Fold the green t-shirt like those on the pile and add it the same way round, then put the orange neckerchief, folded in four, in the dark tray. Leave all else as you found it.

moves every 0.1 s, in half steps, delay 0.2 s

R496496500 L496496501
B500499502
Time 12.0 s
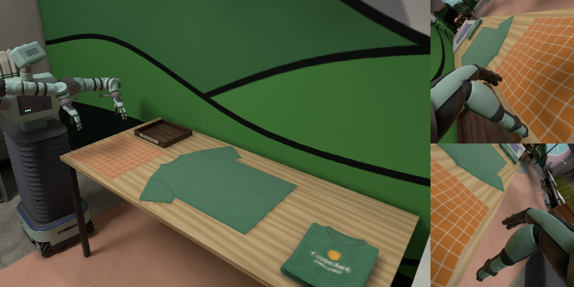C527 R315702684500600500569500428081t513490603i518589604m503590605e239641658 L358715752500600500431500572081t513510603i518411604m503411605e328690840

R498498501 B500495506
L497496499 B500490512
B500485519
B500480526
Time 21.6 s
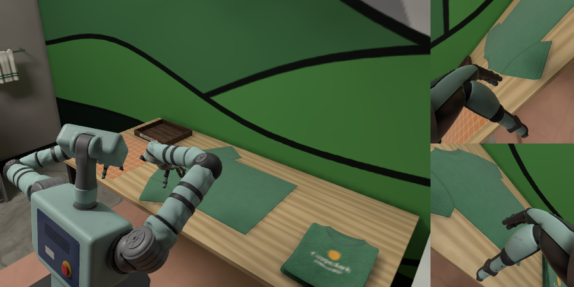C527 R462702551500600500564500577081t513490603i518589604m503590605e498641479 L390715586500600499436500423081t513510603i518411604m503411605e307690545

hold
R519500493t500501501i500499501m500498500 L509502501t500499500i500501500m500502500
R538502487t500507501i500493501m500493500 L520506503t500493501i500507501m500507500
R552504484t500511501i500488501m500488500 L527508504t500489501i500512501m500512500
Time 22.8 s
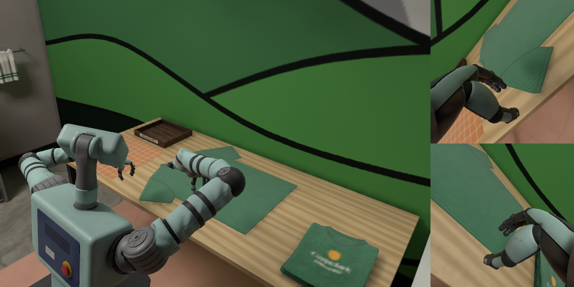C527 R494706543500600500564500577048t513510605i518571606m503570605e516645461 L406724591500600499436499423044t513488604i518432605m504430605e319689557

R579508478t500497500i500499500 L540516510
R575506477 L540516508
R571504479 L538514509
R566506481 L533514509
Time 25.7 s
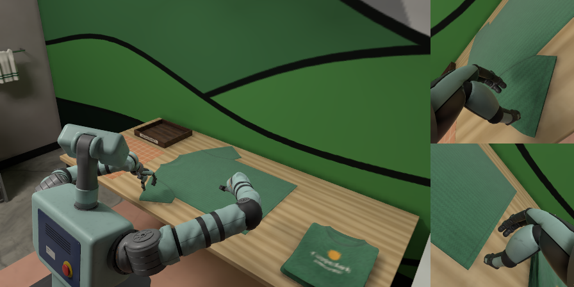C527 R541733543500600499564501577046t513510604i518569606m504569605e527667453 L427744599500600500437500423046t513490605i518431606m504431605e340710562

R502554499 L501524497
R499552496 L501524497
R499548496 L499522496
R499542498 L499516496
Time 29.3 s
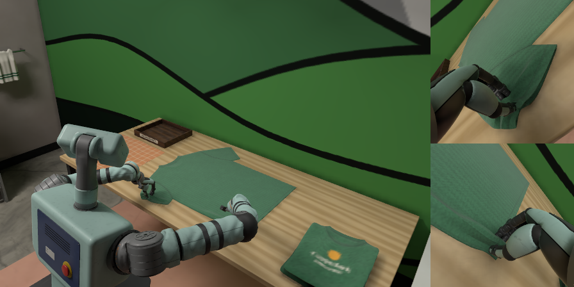C527 R542755544500600500563500578010t513527605i518549606m504550605e526680457 L427755599500600500437500422011t513475605i518453606m504451605e341716560

Rt500508499i500492498m500495500 Lt500492500i500507498m500506500
Rt500508499i500493498m500494500 Lt500492499m500506499
Rt500503499m500496500 Lt500497499m500506500
Rt501519493i498488495m500494497 Lt501486496i499507497m500504498
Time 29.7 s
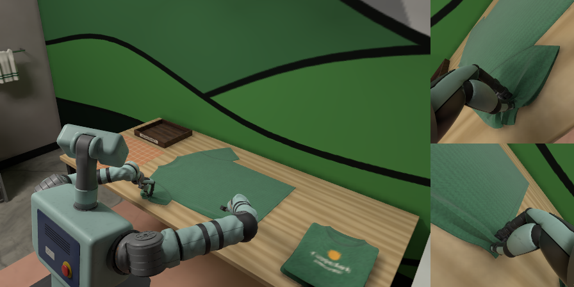C527 R542754544500600500563500578002t513530606i518544606m504545606e526680457 L427755599500600500437500422001t512471606i518458605m504456606e341716560

Rt504534483i497479489m501489493 Lt503471488i497516492m501508495
Rt506543474i496472483m501486491 Lt505459478i496524486m501512492
Lt506457473i495527483m501513491
hold
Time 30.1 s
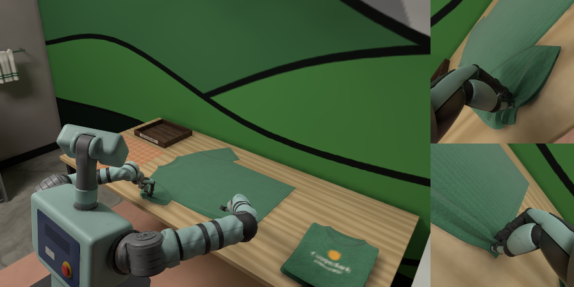C527 R542755544500600500563500578000t513531605i518542606m505543605e526680457 L427755599500600500437500422000t513469606i519458605m504459605e341716560

hold
Lt506458474m501511493
hold
L499500498
R498492494 L496492495
R496484489 L493484492
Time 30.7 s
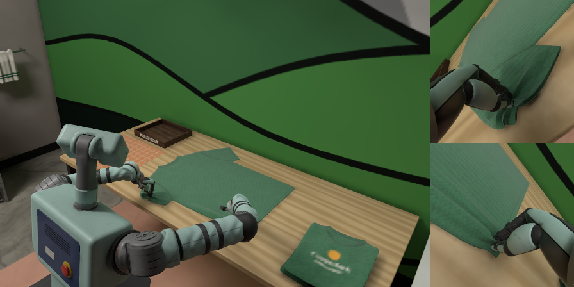C527 R542755544500600500563500578000t513531605i518542605m504543605e526680457 L427755599500600500437500422000t513469606i518458605m504460604e341716560

R494476485 L491476488
R489474483 L490474485
R488480479 L486480482
R485488478 L483484479
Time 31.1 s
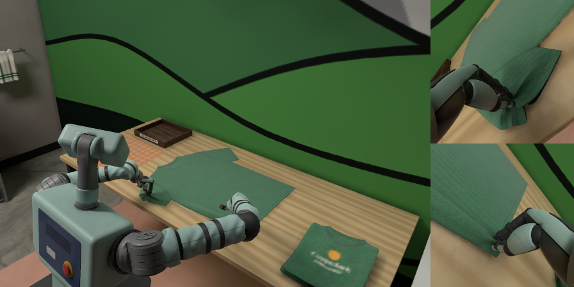C527 R541751542500600500563500578000t512532605i518542605m504543605e527677454 L425751597500600500437500422000t513469606i518458605m504461604e338713560

R482492475 L482488475
R478492472 L478490472
R477492468 L477490468
R475492464 L474490465
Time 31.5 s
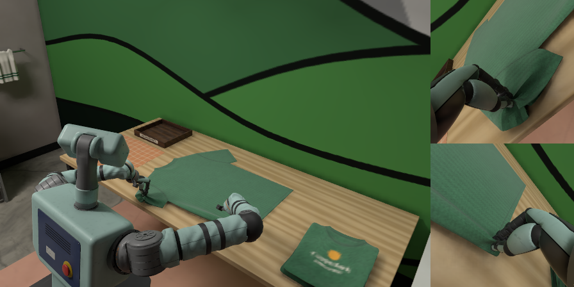C527 R537749537500600500563500578000t512532605i518542605m504543605e529674450 L421749592500600500437500422000t513469606i518458605m504461604e333711558

R470494462 L471492464
R470494462 L471494464
R473494463 L471494464
R473496463 L473494463
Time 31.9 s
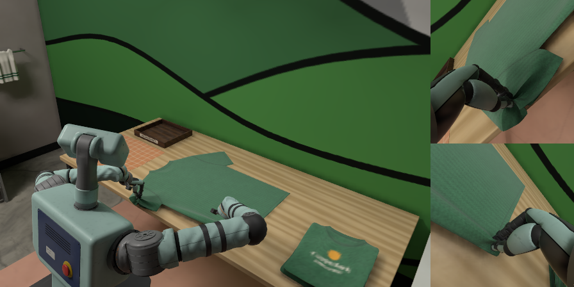C527 R531748529500600500563499577000t512532605i518542605m504543605e531672444 L415747585500600500437500422000t513469606i518458605m504461604e326708556

R474496465 L474492465
R474496467 L474492467
R475496469 L475492469
R475496469 L476494471e480490486
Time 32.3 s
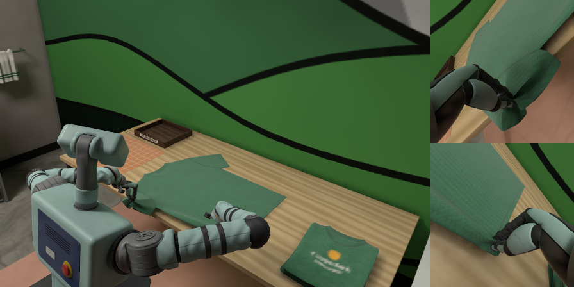C527 R525747523500600500563500577000t512532605i518542605m504543605e531671440 L410746578500600500437500422000t513469606i518458605m504461604e321705553

R478496470 L478494470e480492486
R481496473 L478494472e480488488
R482496475 L480494476e483488489
R482496477 L482494477
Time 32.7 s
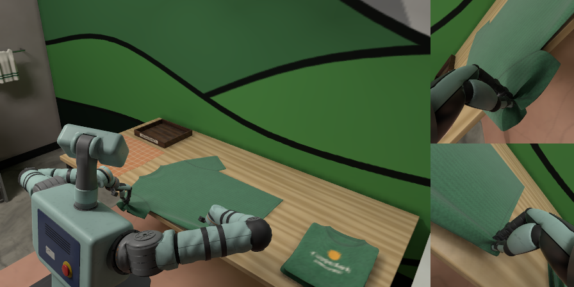C527 R520747516500600500563500577000t512532605i518542605m504543605e532669436 L404745571500600500437500422000t513469606i518458605m504461604e314701549

R483496479 L483494479
R487496484 L487496484
R492498490 L494498490
hold
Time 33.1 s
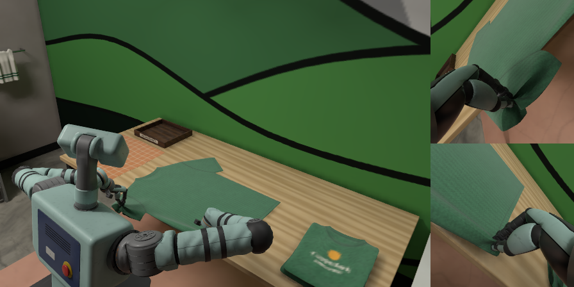C527 R516747511500600500563500577000t512532605i518542605m504543605e533669434 L401745567500600500437500422000t513469606i518458605m504461604e311698547

L499496498
hold
R499496498
hold
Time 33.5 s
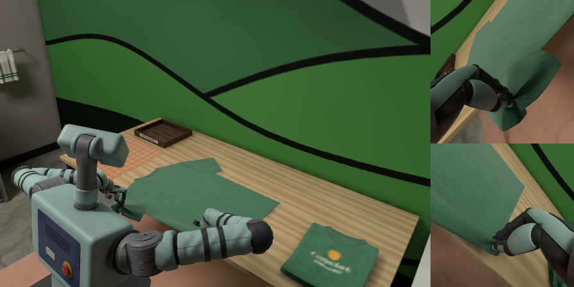C527 R516747511500600500563500577000t512532605i518542605m504543605e533669434 L401745567500600500437500422000t513469606i518458605m504461604e311698547

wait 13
R502492499 L501486504
R503486501 L505474507
R503484503 L507466508
R506484504 L510462509
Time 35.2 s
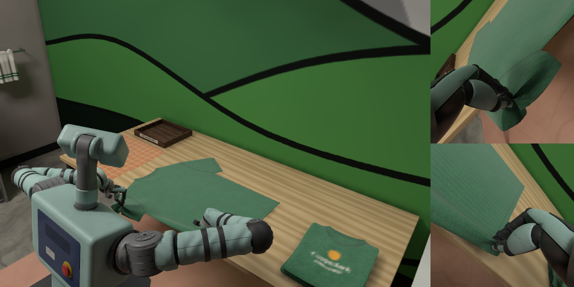C527 R516746511500600500563500578000t512532605i518542605m504543605e532668433 L401743568500600500437500422000t513469606i518458605m504461604e311696548

R507482506 L512458515
R507482506 L514454518
R507482508 L517454521
R510482509 L520454524
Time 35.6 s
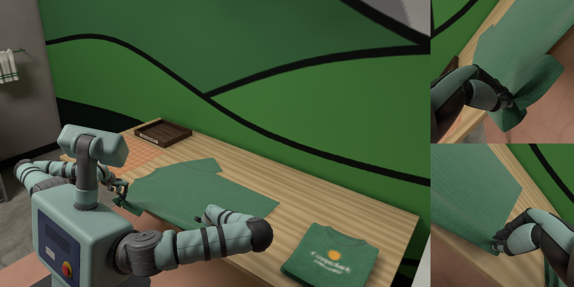C527 R517743513500600500563500578000t512532605i518542605m504543605e532666433 L404735571500600500437500422000t513469606i518458605m504461604e314690552

R511484511 L524454529
R511484513 L528456532
R512484515 L531458535
R514484514 L535460540
